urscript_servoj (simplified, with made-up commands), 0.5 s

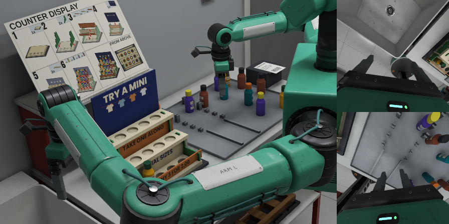R joints 109 83 -107 124 94 -90 24, 433 -413 158, 0 1 -100, 30 -95 -1, 40. L joints 98 53 -83 92 -85 103 -140, 617 343 260, 0 0 -100, 0 -100 0, 110. Torso joints 635. Base. Camera 35 1181 939, 32 -83 -46, -94 -32 -8
right: servoj([1.9076, 1.4445, -1.8626, 2.1705, 1.6363, -1.5696, 0.4128])
right: rq_move(163)
left: servoj([1.7155, 0.9266, -1.4551, 1.6029, -1.4755, 1.7978, -2.4495])
left: rq_move(0)
set_torso([0.635])
set_base([0.000, 0.000, 0.0000])

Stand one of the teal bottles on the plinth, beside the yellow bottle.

right: servoj([1.9216, 1.7275, -1.8325, 2.0360, 1.5604, -1.6775, -0.2348])
right: rq_move(156)
left: servoj([1.7142, 0.9256, -1.4561, 1.6017, -1.4769, 1.7967, -2.4500])
set_base([0.000, 0.000, -0.0002])
